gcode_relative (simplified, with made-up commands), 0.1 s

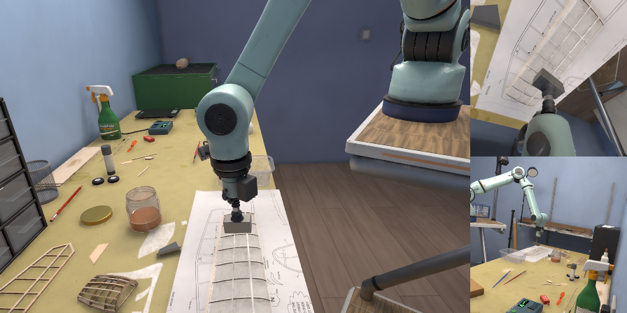R 488 452 86, -6 -3 -100, -11 -99 3, 0. Camera 236 812 398, 53 -75 -39, -83 -56 -3

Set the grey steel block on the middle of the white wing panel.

G91 G1 X-2.2 Y0.3 Z-10.1
